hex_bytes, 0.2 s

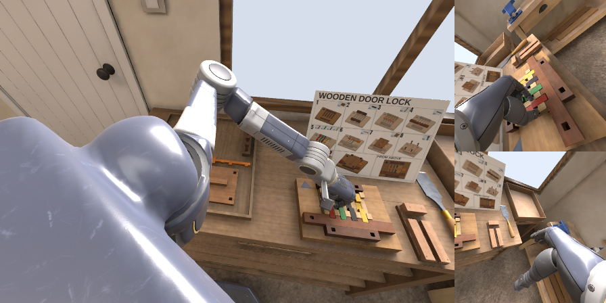R 542 312 22, 0 100 0, 81 0 59, 96, tips 15 -12 123, 21 106 124, 4 106 125, -13 107 122, -28 104 102. L 329 588 278, 4 100 1, -99 4 12, 11, tips 15 -29 125, 15 -64 126, 7 -45 63, -10 -42 56, -22 -42 51. Base. Head 54 49. Camera 642, 0 76 65, 100 0 0

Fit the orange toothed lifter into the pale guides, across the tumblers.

800800800800800800000800800800800800800800800800800800800800800800800800800800800800E5880080080080C80E7FF80081A82680080082880080D819800800800800800
